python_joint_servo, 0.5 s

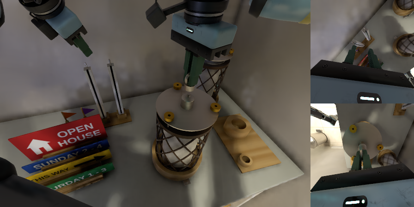R joints 138 4 -90 75 -66 98 -66, 470 38 1156, 0 0 -100, 66 75 -1, 7. L joints 133 64 -80 115 -96 98 -157, 495 340 1177, 49 10 -87, -36 -88 -30, 36. Torso joints 437. Base. Head 18 44. Camera 175 26 1352, 68 22 -70, 31 -95 0
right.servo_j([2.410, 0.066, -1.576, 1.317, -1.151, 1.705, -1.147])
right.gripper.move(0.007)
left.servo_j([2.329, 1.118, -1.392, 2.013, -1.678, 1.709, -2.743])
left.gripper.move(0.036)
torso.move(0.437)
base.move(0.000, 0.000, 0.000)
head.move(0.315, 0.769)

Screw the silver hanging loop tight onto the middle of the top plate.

right.servo_j([2.389, 0.087, -1.581, 1.353, -1.164, 1.681, -1.137])
right.gripper.move(0.000)
head.move(0.313, 0.769)
